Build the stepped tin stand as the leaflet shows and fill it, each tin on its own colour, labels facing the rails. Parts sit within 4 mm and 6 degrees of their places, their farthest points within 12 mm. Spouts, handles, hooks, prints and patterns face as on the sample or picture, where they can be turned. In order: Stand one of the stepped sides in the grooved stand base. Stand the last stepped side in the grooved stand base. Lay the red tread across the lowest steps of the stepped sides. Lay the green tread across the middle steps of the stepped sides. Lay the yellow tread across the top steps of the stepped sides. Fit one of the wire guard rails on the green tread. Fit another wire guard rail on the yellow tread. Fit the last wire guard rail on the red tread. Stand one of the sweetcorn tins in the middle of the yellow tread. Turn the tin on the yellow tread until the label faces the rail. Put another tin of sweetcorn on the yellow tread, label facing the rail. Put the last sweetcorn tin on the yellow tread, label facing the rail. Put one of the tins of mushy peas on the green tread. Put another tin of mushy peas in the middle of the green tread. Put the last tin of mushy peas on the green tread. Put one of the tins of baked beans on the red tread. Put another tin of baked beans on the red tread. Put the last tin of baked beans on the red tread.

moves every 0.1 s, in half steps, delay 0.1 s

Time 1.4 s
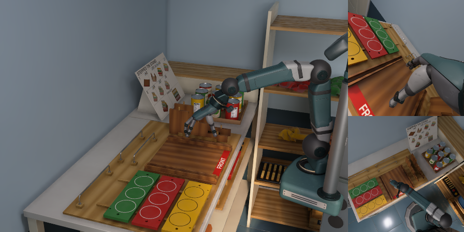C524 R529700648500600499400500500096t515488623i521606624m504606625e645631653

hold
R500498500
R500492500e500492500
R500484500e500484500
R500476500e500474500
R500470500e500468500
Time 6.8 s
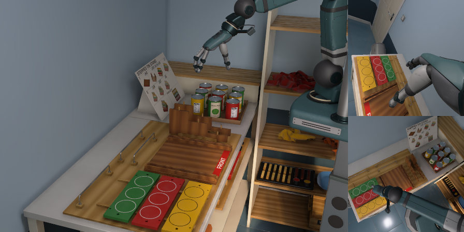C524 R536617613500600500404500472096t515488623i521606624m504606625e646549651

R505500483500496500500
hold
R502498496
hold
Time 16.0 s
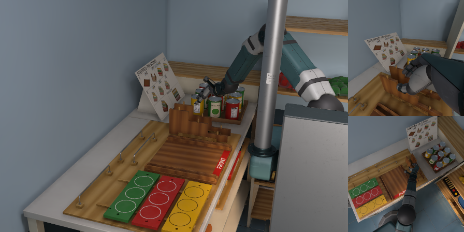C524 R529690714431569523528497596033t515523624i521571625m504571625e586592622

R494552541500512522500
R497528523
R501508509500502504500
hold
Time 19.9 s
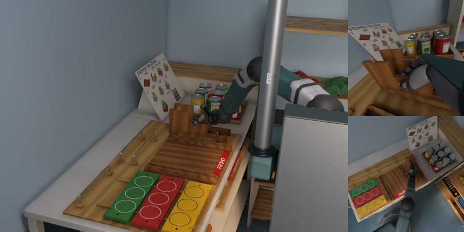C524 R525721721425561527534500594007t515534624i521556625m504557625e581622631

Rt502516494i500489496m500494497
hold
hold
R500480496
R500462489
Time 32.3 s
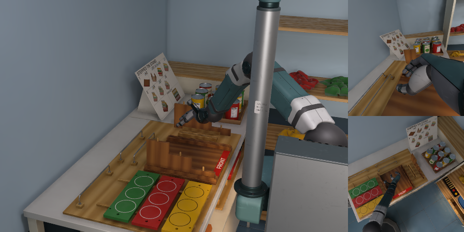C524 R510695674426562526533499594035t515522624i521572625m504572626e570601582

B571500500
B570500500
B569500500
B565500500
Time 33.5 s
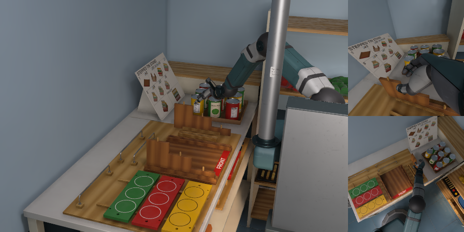C524 R532695736426562526533499594035t515522624i521572625m504572626e590601640

hold
hold
hold
hold
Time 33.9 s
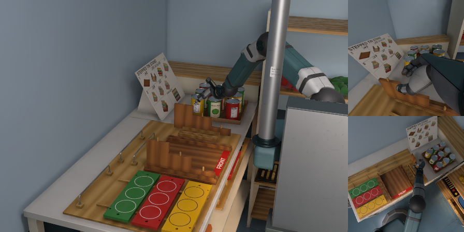C524 R532695736426562526533499594035t515522624i521572625m504572626e590601640

hold
R511520505499500497500
R520542508499502497500
R513562510499502497500
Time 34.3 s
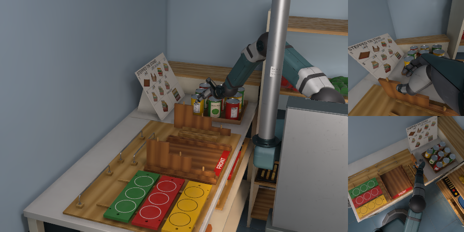C524 R533698736427563526533499594035t515522624i521572625m504572626e590603642

R499572508
R489578506500500500500
R487576505499500502500
R490562504
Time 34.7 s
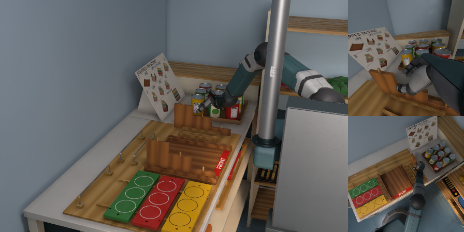C524 R532713738427564526533500594035t515522624i521572625m504572626e588617645

R494546504
R497524503
hold
hold
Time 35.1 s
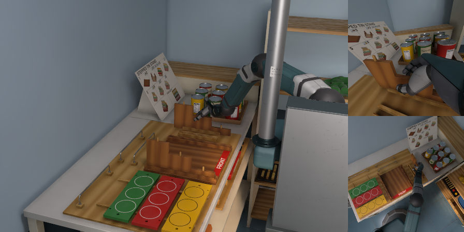C524 R531721739427563525533500594035t515522624i521572625m504572626e588624646

hold
R500500500500500500500
R500500500t500505500i500495500m500494499
hold
Rt500505500i500495500m500494500
Rt500504500i500495500m500495500
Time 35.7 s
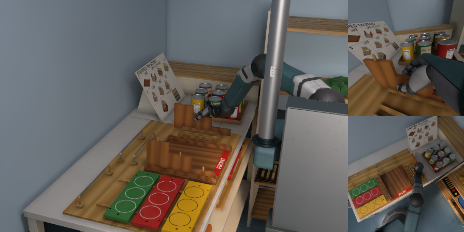C524 R531721739427563525533500594026t515526624i521568625m504567625e588624646

Rt500504500i500495500m500495500
Rt500504500i500495500m500495500
Rt500504500i500495500m500495500
Rt500504500i500495500m500495500
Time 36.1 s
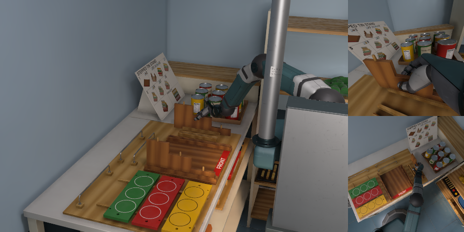C524 R531721739427563525533500594016t515531624i521562625m504561625e588624646

Rt500504500i500495500m500495500
Rt500504500i500495500m500497500
Rt499500500i500494500m500500499
Rt500505499i500497499m500498499
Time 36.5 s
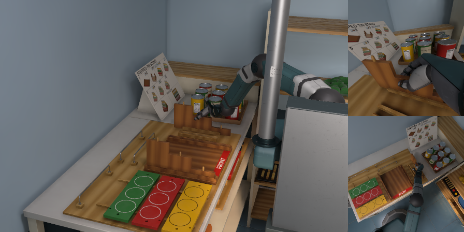C524 R531721739427563525533500594009t515533625i521557626m504557626e588624646

Rt501512496i499494497m500496498
Rt502519494i499491496m500494498
Rt502518493i499490495
Ri499489495m500493497
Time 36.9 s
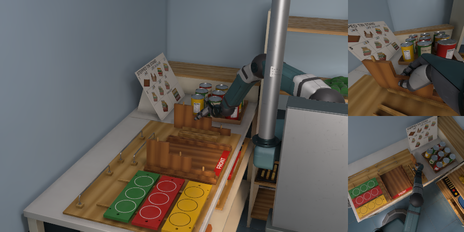C524 R531721739427563525533500594007t515534624i521556626m504557625e588624646

Rt501517494
hold
Ri500489496
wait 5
R500482496
R503464493
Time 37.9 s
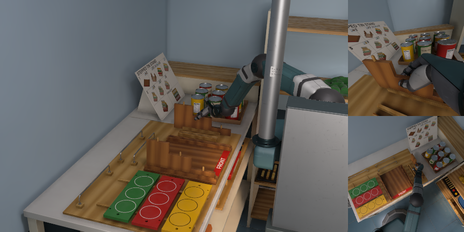C524 R531720738427564525533500594007t515534624i521556625m504557625e588623646

R510452480
R520454467
R522462464501500498500
R517472468
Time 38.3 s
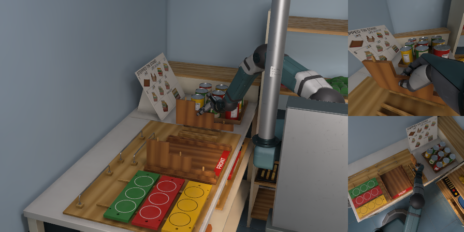C524 R534711733427564526533500594007t515534624i521556625m504556625e589611644

R508486480
hold
hold
hold
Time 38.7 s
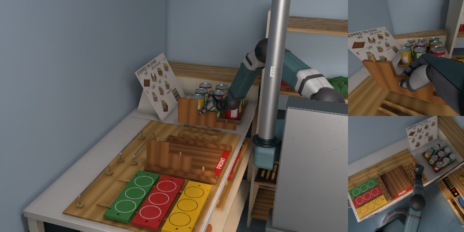C524 R536710731427564526533500594007t515534624i521556625m504556625e589608643

R500498500 B499500500
B491500500
B477500500
R500496496500500500500 B462500500
